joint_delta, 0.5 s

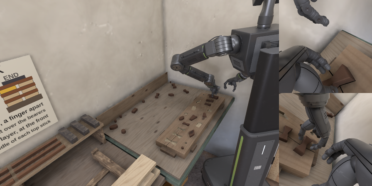R joints -26 11 -38 132 -14 -65 7, 269 -9 155, 4 2 -100, 86 50 4, 50, tips 13 8 104, 20 70 105, 5 71 106, -9 34 56, -18 33 50. L joints 60 44 -124 118 -7 -39 73, 322 84 91, 6 0 -100, -60 80 -3, 33, tips 12 -17 105, 19 -62 106, 6 -63 105, -9 -35 49, -19 -34 45. Torso joints 905. Base. Camera -843 743 837, 88 -3 -47, -10 -99 -11

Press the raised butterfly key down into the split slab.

R499500499500499500500500t500500500i500500500m500500500r500500500l500500500 L510471524470529538506517t500510500i500491500m500492500r500501505l501501503 B500500500
